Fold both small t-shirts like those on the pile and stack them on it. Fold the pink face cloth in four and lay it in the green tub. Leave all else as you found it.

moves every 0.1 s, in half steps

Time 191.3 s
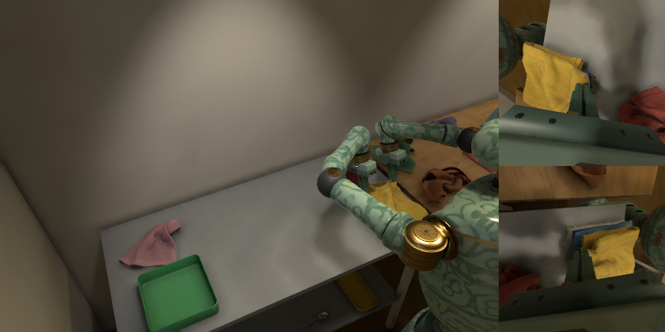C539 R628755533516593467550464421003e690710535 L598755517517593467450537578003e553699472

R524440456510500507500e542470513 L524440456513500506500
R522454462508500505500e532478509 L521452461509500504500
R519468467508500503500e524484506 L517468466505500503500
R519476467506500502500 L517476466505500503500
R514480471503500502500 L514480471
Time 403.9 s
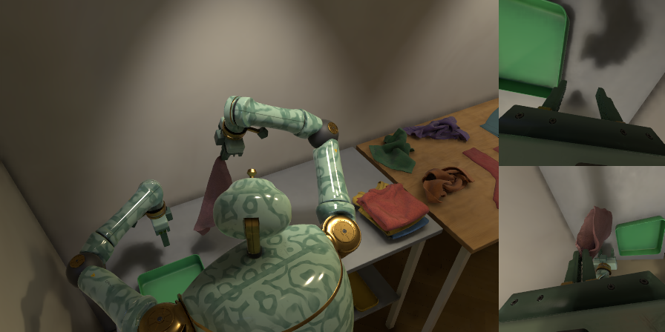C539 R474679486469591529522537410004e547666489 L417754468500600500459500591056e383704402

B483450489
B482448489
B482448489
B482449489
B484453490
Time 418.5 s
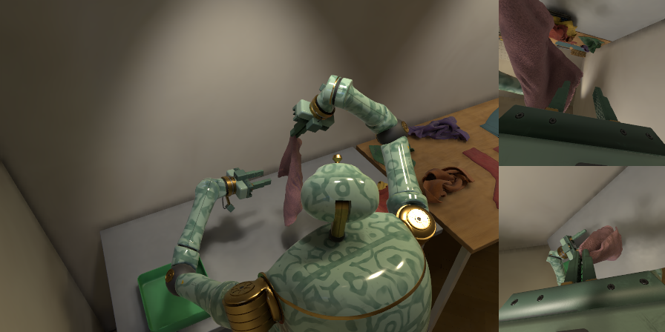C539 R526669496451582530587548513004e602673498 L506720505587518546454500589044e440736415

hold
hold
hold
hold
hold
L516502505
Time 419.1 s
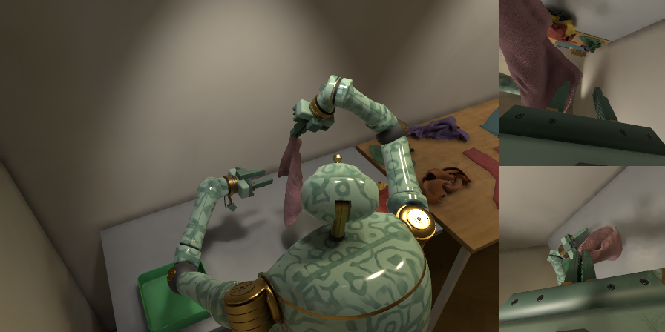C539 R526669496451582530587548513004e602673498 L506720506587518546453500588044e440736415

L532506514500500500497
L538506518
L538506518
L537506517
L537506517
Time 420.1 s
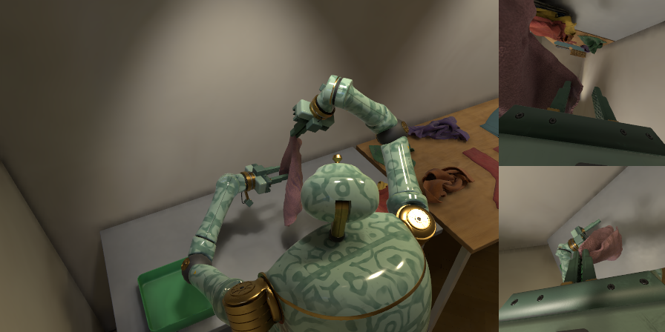C539 R526669496451582530587548513004e602673498 L520723513587518546453500588041e449737423

L499498497500500500489
hold
hold
hold
L500500500500500500490
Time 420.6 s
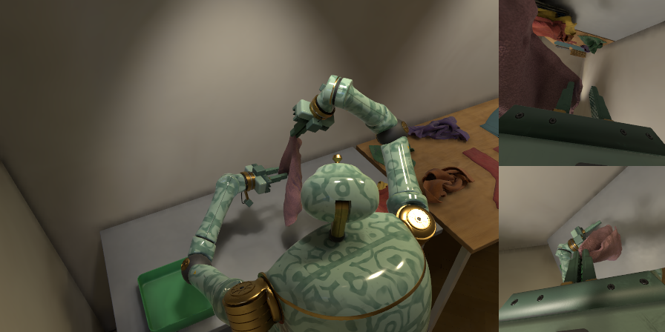C539 R526669496451582530587548513004e602673498 L520723513587518546453500588030e449737423

hold
hold
L501498498500500500490
hold
hold
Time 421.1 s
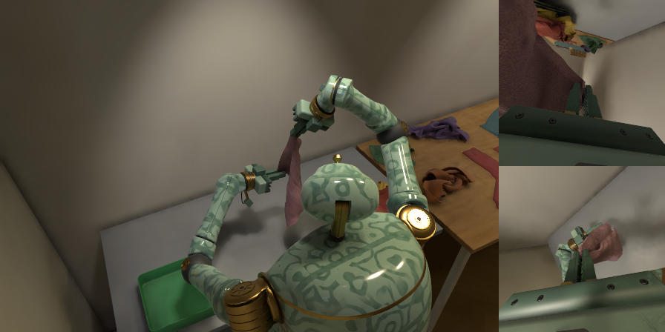C539 R526669496451582530587548513004e602673498 L520723513587518546453500588009e449737423

hold
L501498498500500500495
L501498498500500500495
hold
hold
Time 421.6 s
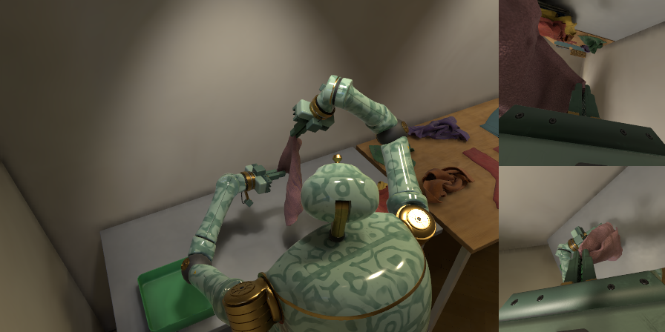C539 R526669496451582530587548513004e602673498 L520723513587518546453500588003e449737423

hold
L500500500500500500490
hold
hold
hold
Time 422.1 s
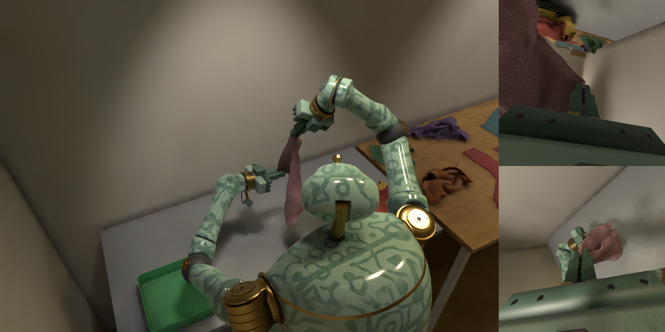C539 R526669496451582530587548513004e602673498 L520723513587518546453500588003e449737423

hold
hold
hold
R503498502502498497500 L489498495501496506500
R504498505503496495500e507494497 L478496490501494513500
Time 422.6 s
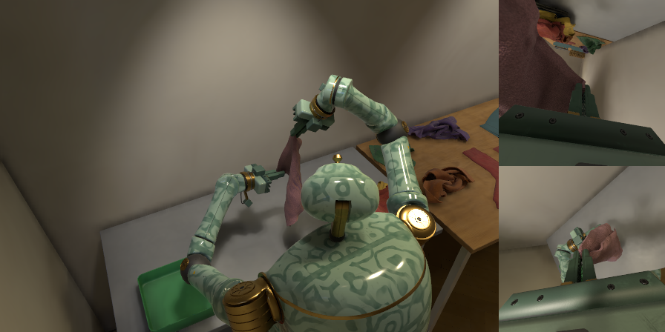C539 R526669496452582531588546514004e602673498 L519723512586520547452498588003e449737423

R506498506503496495500e511488495 L473494487501494517500
R506498506505496496500e514494497 L470494487500494519500
R507498507505496496500e507494497 L468494486500492519500
R507500507505496496500e509494497 L467494485498492521500
R506502509504496493500e507496497 L465492484497494522500e463460488
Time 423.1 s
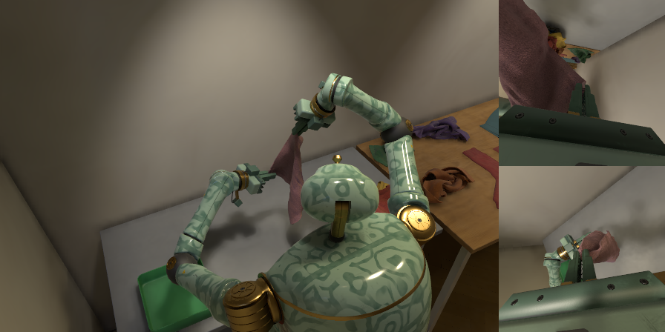C539 R527669499454583532589542518004e604671498 L511722509578534552447490585003e440731419

R507504512504496493500 L465488484497494522500
R507504512504494493500 L463488483496492524500
R507508512506494494500 L462490482496492524500
R506510513506494494500 L460488481495494526500
R504512512504494493500e507502500 L460486481495494526500
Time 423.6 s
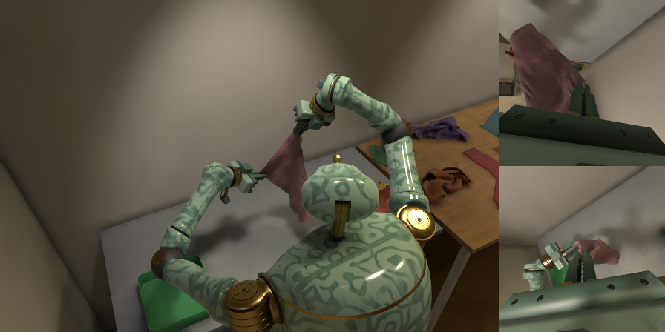C539 R529671502457584533590536524004e605672498 L500719505565552555445482582003e432719416

R504514512505494492500e508498498 L461486479492494526500
R504518512505494492500e507502500 L461486479492494526500
R501522513505494492500e499514504 L463486480490494527500
R498524513504494493500e501518506 L463484480490494527500
R498528513504494493500e496518507 L464486479488496526500
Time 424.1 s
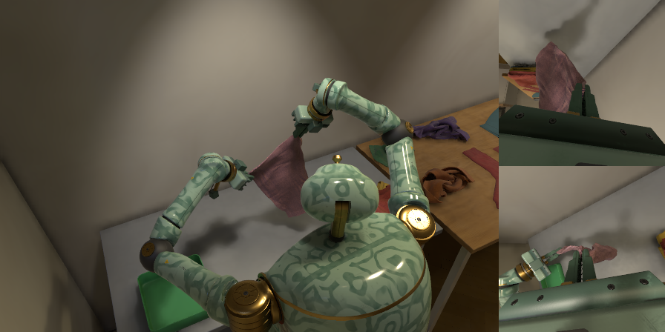C539 R529677506461585535591529530004e606674499 L490716500548570553446475581003e427707414

R498528513505494492500e496520507 L464484479489496524500
R496530509505494492500 L468486479487496523500
R495534511504492493500 L470486480486496522500
R492536512503492492500 L472488481484498521500
R492536512503494492500 L473488482484498521500
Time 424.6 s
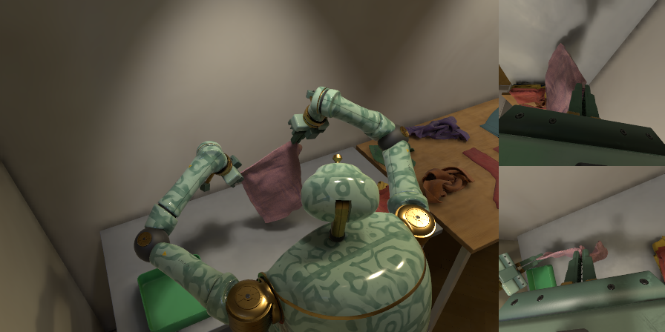C539 R527686509465587536591522536004e604681500 L482713495532584545449475582003e427694414

R490534508504494493500 L476486482485498519500
R490536508504494493500 L476486482485500519500
R490536508504494493500 L479488484485500516500
R490536508503494495500 L481490485485498516500
R489536505502496494500 L484490487484498513500
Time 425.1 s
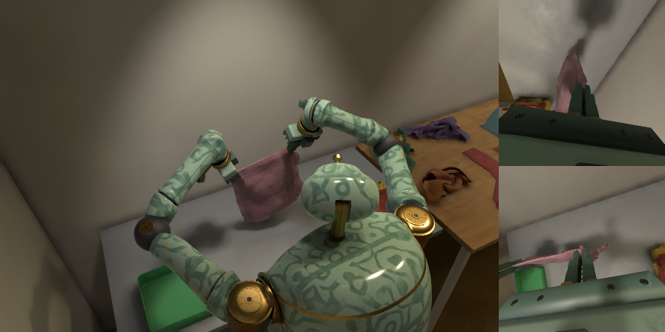C539 R525696512468587537590516541004e602687502 L476710491517593533451479585003e429684415

R488534504502496494500 L487490487485500512500
R488530504503496495500 L486492488486500510500
R488530504503494495500 L488492490486500510500
R488526504 L490492489487500508500
R489524502501496496500e486526503 L494492491490500508500
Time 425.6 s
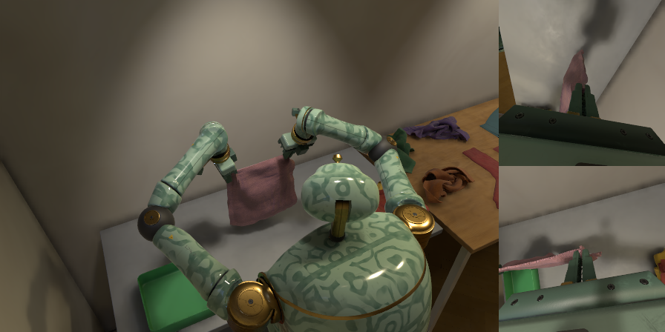C539 R521704513470588537589511545004e598693503 L473708488509597521452485587003e432677417

R493514500 L494494494
hold
hold
hold
hold
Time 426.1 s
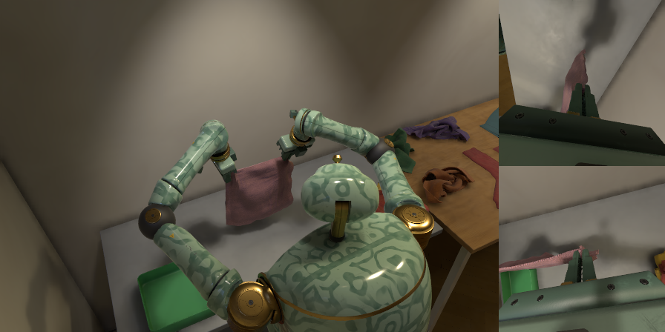C539 R521705513471588537588510546004e597695503 L472707488508598520453486587003e433676417

hold
L500500500
L502502501497500501500
hold
L501498498500500500500
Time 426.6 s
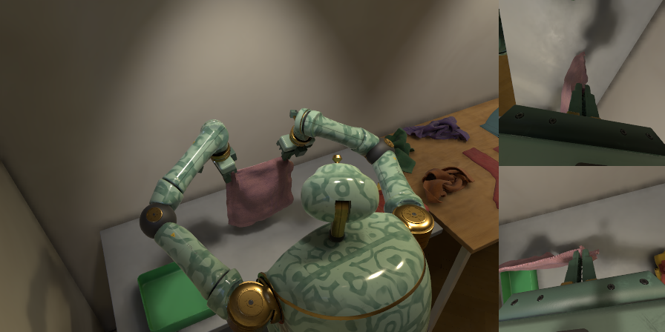C539 R521705513471588537588510545004e597695503 L472708488508598519452487587003e434676418

hold
hold
hold
hold
hold
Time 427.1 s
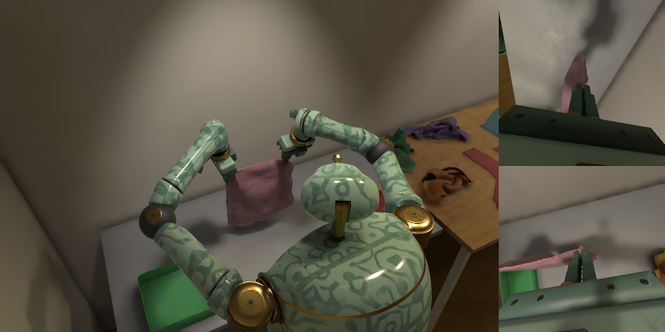C539 R521705513471588537588510545004e597695503 L472708488508598519452487587003e433676417

hold
hold
hold
hold
hold
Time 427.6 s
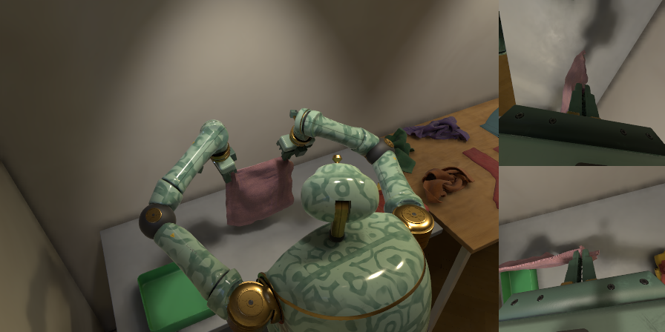C539 R521705513471588537588510546004e597695503 L472708488508598519452487587003e433676417

hold
hold
hold
hold
hold
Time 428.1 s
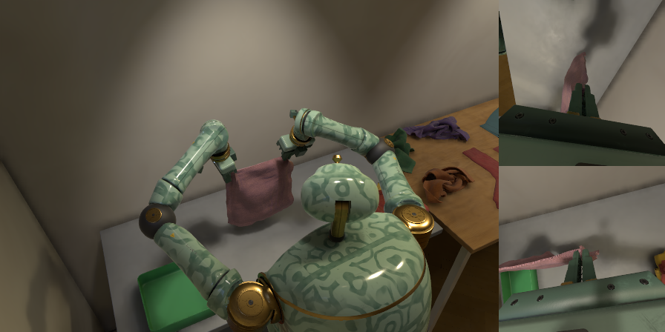C539 R521705513471588537588510546004e597695503 L472708488508598519452487587003e433676417

hold
hold
hold
hold
R499514502498500499500 L499514502
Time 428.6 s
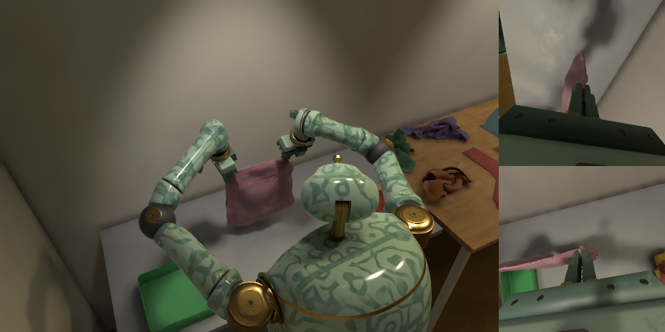C539 R520705513471588537588510545004e597695503 L472708488508598519452486587003e433676417

R498528503497498498500 L497530505501500503500
R498540503495498497500 L497542505499500504500
R499542502495498497500 L500542500499500504500
R504548493495498497500 L504546493
R508550488495498497500 L506548487501500503500
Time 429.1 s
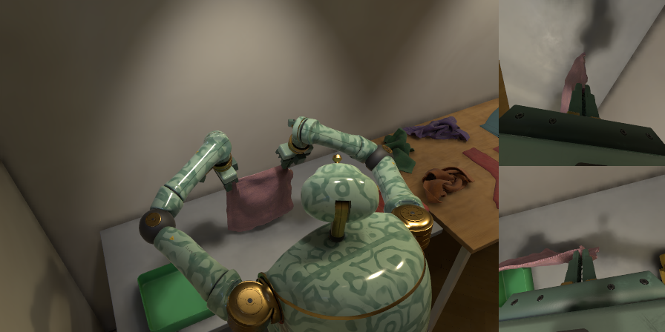C539 R520717513473591532588510546004e597702503 L472719488505598519453485587003e432682418

R510550481493500496500 L510550481501500503500
R515548474493500496500 L512550474499500504500
R519548464493498496500e517530497 L516548468499500504500
R521546461495498497500 L521546461
R523544458495498497500 L523544458499500502500
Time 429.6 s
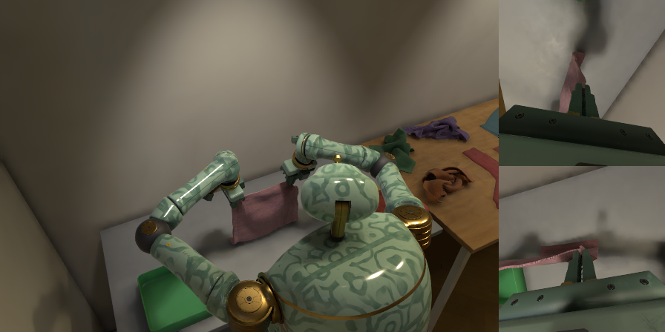C539 R525729506475593527588510546004e601710502 L476732481502598520453484587003e429688415

R524544456494498494500 L524542456498500503500
R525542454494498494500 L524542456
R525542454493498496500 L523542453499500504500
R523542453493498496500 L523542453
R523540453493500496500 L524540456
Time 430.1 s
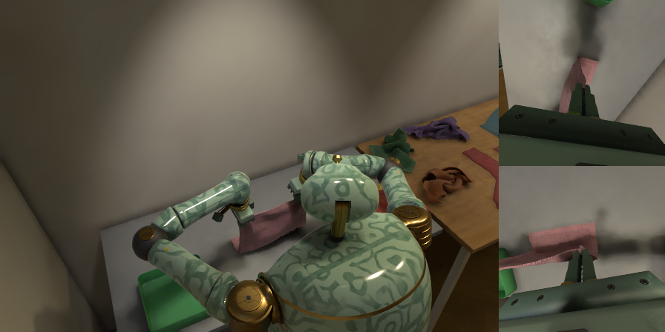C539 R531741494478595522588509547004e607715501 L482744469499598519453482587003e426692413

R523538458495500497500e513524492 L523538458498500503500
R522538459495498497500 L523538458
R521536461494498494500 L521536461
R521534461494498494500 L520534463499500502500
R519532464494498494500 L517532466498500503500
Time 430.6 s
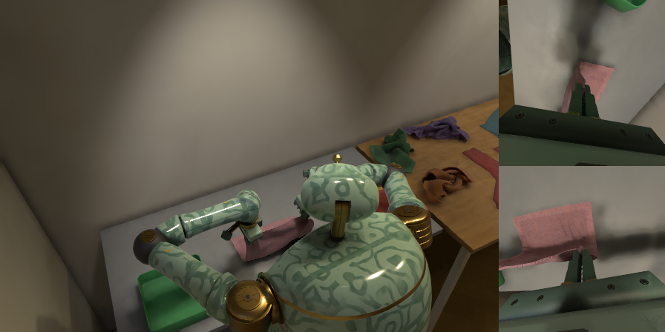C539 R536751484482597517588508547004e610720499 L488753459497598518453482587003e426696413

R519528467 L518530469
R517526470495500497500 L517528470498502503500
R514522475493500496500 L513524473
R508514484 L508514484499500502500
R504504493499498497500
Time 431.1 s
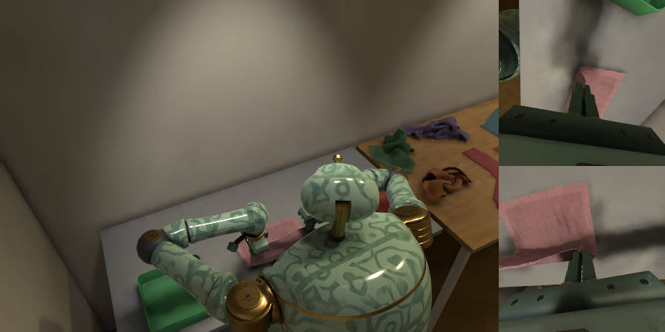C539 R539756478484598513588508547004e612723498 L491759453495598517454483587003e427698415

hold
R500498500
hold
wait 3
R496496507498500499500 L497494505494500498500
R491492513497500498500 L492490512487502494500
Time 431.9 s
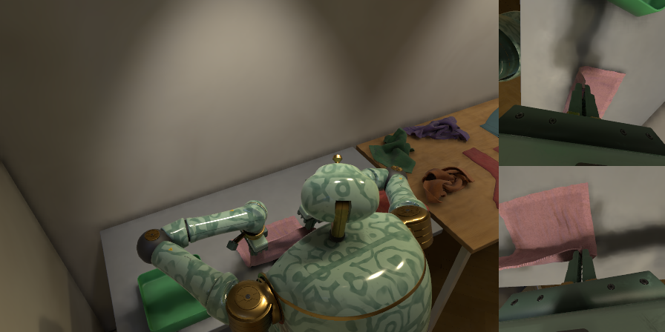C539 R539756479485598513588507547004e611722498 L490758454495599514453486587003e427698415

R489492521495500497500 L489486517484502492500
R488492526495500497500 L487488520486500493500
R487494527495502497500 L486488525486500493500
R483496530498502496500e484504502 L484492528486500493500
R482502531498500496500 L480498530486502493500
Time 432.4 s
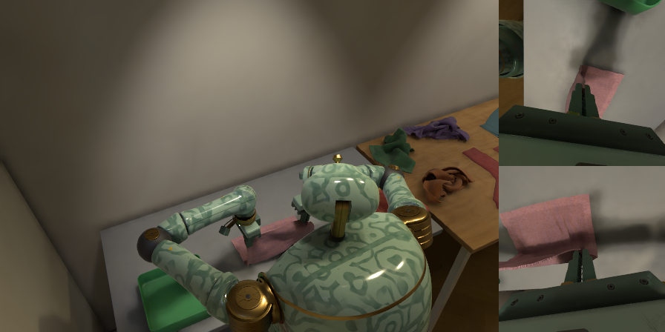C539 R535755486488599508589506546004e609721499 L486756460502600500453501589003e428697415

R481506533495500497500 L479502532486502493500
R481512536495500497500 L481508533484500495500
R481516536497500498500 L480514535484500495500
R483520534498500496500 L479520532486500493500
R483524534498500496500 L482524531486500493500
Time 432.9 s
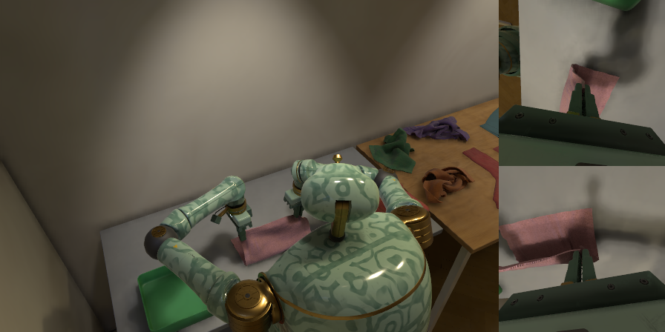C539 R530759495492600504589506546004e604724498 L481759469509599486455516588003e431700419

R484528532498500496500 L483528530486500493500
R486532529497502498500 L484530528486502493500
R485534526495502497500 L484532525486502493500
R486534525495500497500 L486534522484500495500
R489534521497500498500 L489534521484500495500
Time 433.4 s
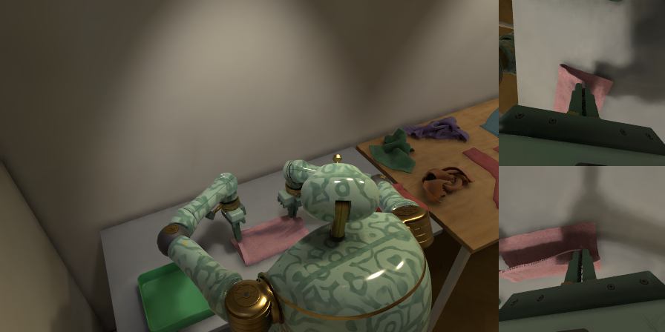C539 R526768503495600499589505545004e599730496 L477768476514595472457532584003e437706426

R491534518498500496500 L491532518487500494500
R493532514498500496500 L490532515487500494500
R494530513495500497500e483522489 L492532512486500493500
R495530511495502497500 L493530510486502493500
R496528509496502495500 L495526508484502495500
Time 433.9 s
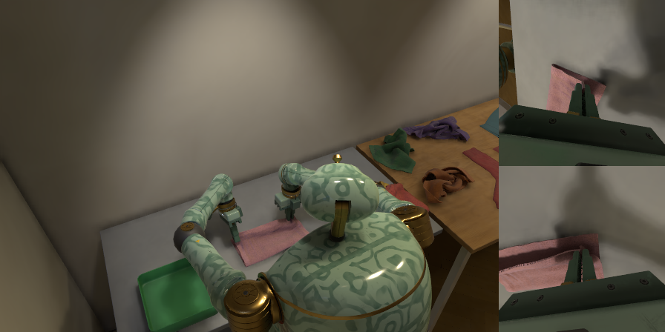C539 R524776506498600495590504544004e595735494 L475776480520589460460545580003e446712432

R496524507498500496500 L496524507484500495500
R498520503497500498500 L497520505484500495500
R500512500 L499512502
hold
R500498500501500498500 L499498497500500500500
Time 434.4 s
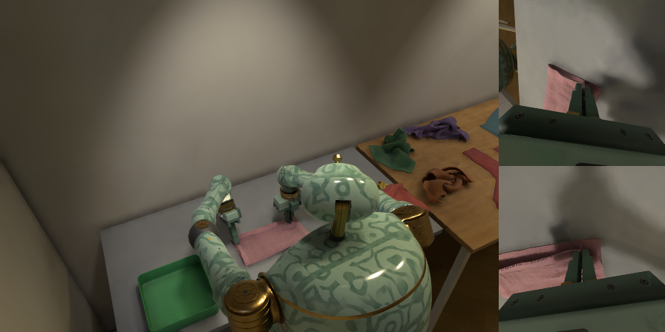C539 R524780507499600493590504544004e593737493 L474780481523585452461553576003e456716437

R500498500
hold
hold
hold
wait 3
R503500502500500500510 L500496500500500500510
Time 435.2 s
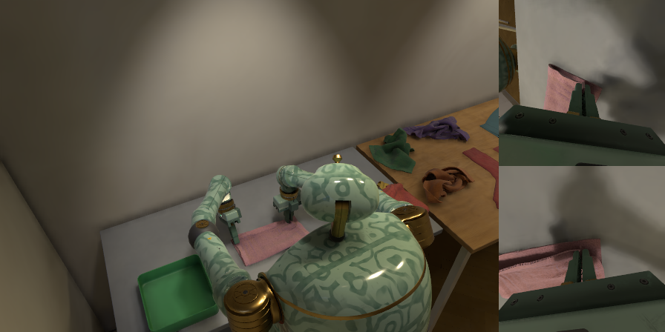C539 R524780507500600493590503544004e593737493 L474780481523585452461553576005e456715437

R507500504500500500517 L499492502500500500515
R510498507 L498492503
R508498505500500500504 L497494505502500501500
R508498505 L493496510508500503500
R508500505500500500505 L492498516514500507500
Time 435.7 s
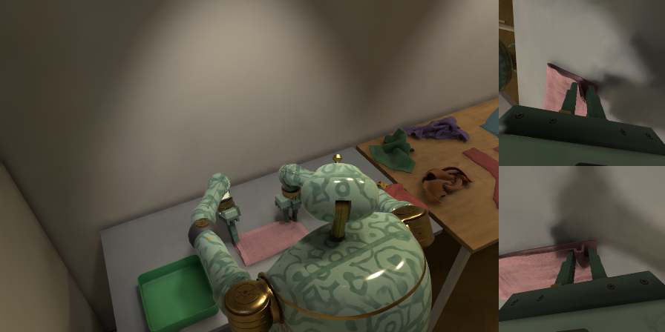C539 R526780509499600493590504543030e595737493 L473778483522587455461550577018e456715437

R507498504 L490500519519500510500
R507498504500500500505 L491500521521500509500
R507498504 L489498521521500509500
R508500503500500500504 L489498521521500509503
R508500503 L489500521519500510500
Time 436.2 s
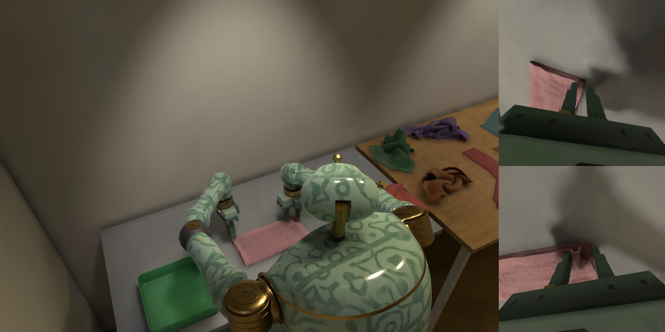C539 R528780510499600493590504543039e596736493 L470779489514595472457532585021e450713434

R508496503 L491496521518500509504
R508476503 L495480516513500506500
R508454503 L501460510506500502506
R508438498 L510444499509500504500
R510434492500500500503 L518436490516500508505
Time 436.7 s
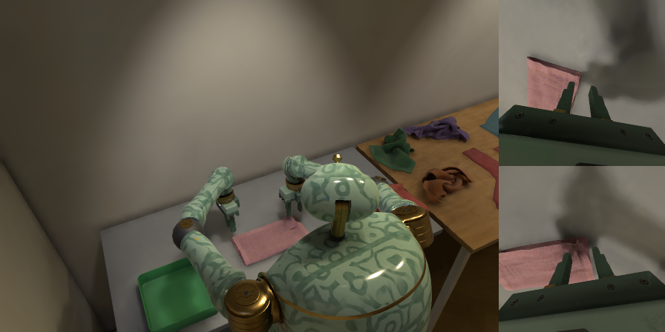C539 R530770511499600493590504544041e598731496 L471770491509598482456520588033e446708432

R512432489 L523434484522500510500
R510438488 L523438484521500509500
R507462493 L517460489511500505500
R502484497 L508484496503500502500
hold
